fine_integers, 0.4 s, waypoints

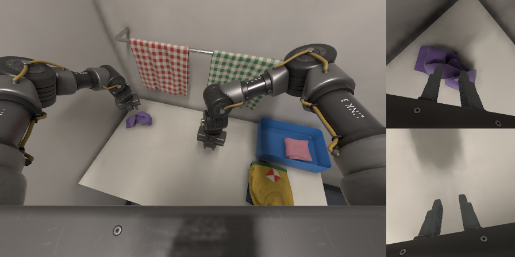R 422 -75 162, 0 0 -100, -27 -96 0, 28. L 682 349 135, 33 12 -94, 33 -94 -1, 28. Base. Head 0 56. Camera 121 0 758, 56 0 -83, 0 -100 0
42176,-7512,16219,31088,-4325,27,2808,68219,34902,13451,-29814,-5098,-5430,2840,0,0,0,7,9767

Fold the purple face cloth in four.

42233,-7504,16240,31086,-4326,28,2808,66074,37414,10748,-30246,-4182,-4941,2540,22,0,0,0,9767
